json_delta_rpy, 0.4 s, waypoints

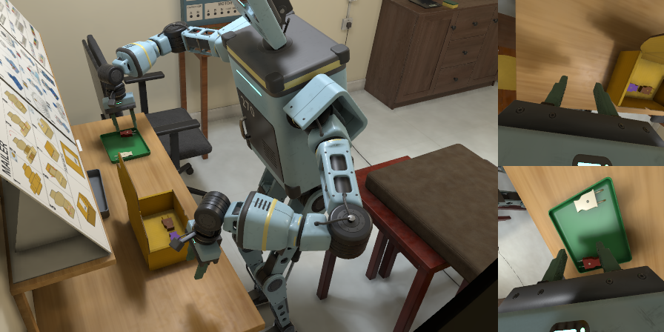R 424 -425 909, -12 15 -98, 98 -14 -14, 55. L 429 345 943, 18 -14 -97, 1 -99 14, 50. Base. Camera 685 1110 1883, -37 -71 -61, -90 43 5

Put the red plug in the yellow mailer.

{"right": {"position": {"x": -3.3, "y": -69.1, "z": -34.8}, "rotation": {"roll": 0.4, "pitch": -0.8, "yaw": 4.2}}, "left": {"position": {"x": 0.4, "y": 0.2, "z": -0.2}}}
